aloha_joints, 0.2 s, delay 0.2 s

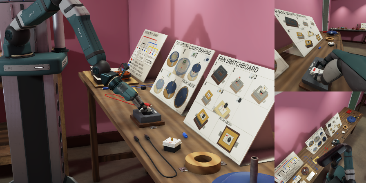R joints -55 53 100 -25 55, 413 567 54, -16 62 -76, 97 24 -1, 7, tips 15 31 124, 15 62 125, 7 43 71. Torso joints 628. Base. Camera 1910 484 509, -97 4 -25, 4 100 -3
[-0.959, 0.930, 1.745, -0.442, 0.960, 0.07, 0.015, 0.031, 0.124, 0.015, 0.062, 0.125, 0.007, 0.043, 0.071, 0.628, 0.000, 0.000, 0.000]

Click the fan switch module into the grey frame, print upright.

[-0.959, 0.922, 1.750, -0.439, 0.960, 0.00, 0.017, 0.050, 0.117, 0.018, 0.044, 0.118, 0.007, 0.043, 0.065, 0.628, 0.000, 0.000, 0.000]
